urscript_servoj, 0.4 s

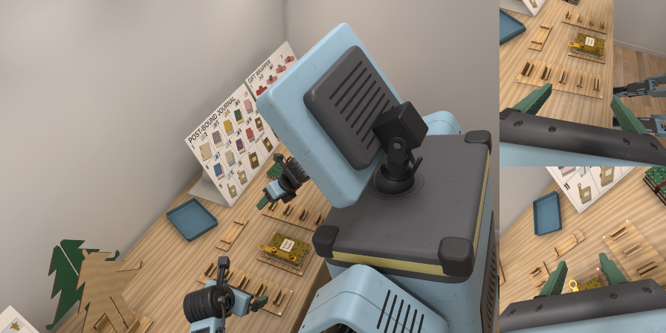R joints 71 53 -70 131 37 -85 96, 452 -211 136, 54 3 -84, -32 -92 -24, 60. L joints 46 46 -41 124 -98 70 -36, 366 105 132, 0 -70 -71, -100 0 1, 110. Torso joints 472. Base. Camera 3 605 1056, 41 -66 -64, -88 -47 -7
servoj([1.2448, 0.9303, -1.2138, 2.2933, 0.6461, -1.4788, 1.6738]) # right
rq_move(116) # right
servoj([0.7994, 0.8104, -0.7093, 2.1668, -1.7175, 1.2300, -0.6269]) # left
rq_move(0) # left
set_torso([0.472])
set_base([0.000, 0.000, 0.0000])

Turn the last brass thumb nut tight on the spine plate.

servoj([1.2198, 0.9895, -1.1974, 2.2809, 0.5393, -1.3730, 1.6534]) # right
